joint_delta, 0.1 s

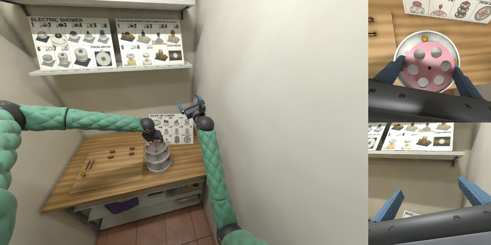R joints 21 -5 -18 117 17 -35 154, 816 47 1395, 85 48 24, 42 -87 26, 110. L joints 92 52 -116 112 -119 58 70, 767 271 1085, 35 -1 -94, -1 -100 0, 94. Torso joints 940. Base. Camera 152 13 1714, 80 6 -59, 8 -100 0

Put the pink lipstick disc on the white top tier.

L496499499499493499504490 B500500500
